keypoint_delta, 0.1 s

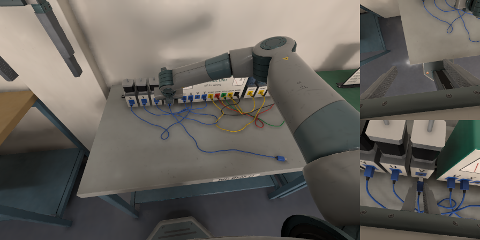R -59 544 601, -5 87 49, 99 0 11, 17. L -302 170 288, 0 100 0, 99 0 12, 128. Base. Camera 593, 0 75 66, 100 0 0

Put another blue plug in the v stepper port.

R498498501516499502482499499 L500500500 B500500500
